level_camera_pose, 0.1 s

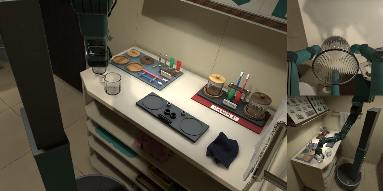R -197 732 1172, 0 100 1, 33 1 -94, 76, tips 0 -45 152, 40 23 152, -41 24 152. Base. Camera 821, 5 63 77, 100 -8 0
R451683543500600501533501406076t500500500i500500500m500500500 B500500500

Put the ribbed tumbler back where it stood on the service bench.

R449684542500600500534500406061t500516496i479488494m521487494
